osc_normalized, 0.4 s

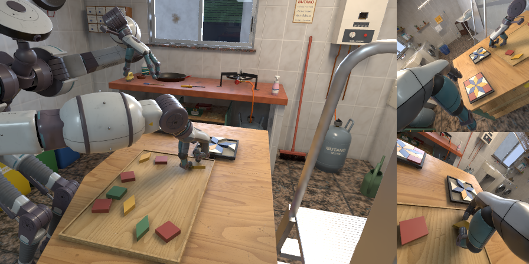R 895 -115 15, 3 4 -100, 53 85 5, 11, tips 24 35 133, 27 79 136, 9 54 87. L 550 220 244, 0 0 -100, -100 0 0, 119, tips 22 14 152, 30 -130 154, 6 -130 154. Camera 1055 -839 445, -19 90 -38, 97 22 4

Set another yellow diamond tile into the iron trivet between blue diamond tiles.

[0.000, 0.001, 0.051, 0.000, 0.000, 0.000, 1.00, 0.000, 0.000, 0.000, -0.001, -0.006, -0.004, 0.000, 0.001, -0.031, 0.000, 0.000, 0.000, 0.000, 0.000, 0.000, -1.00, 0.000, 0.000, 0.000, 0.000, 0.000, 0.000, 0.000, 0.000, 0.000]
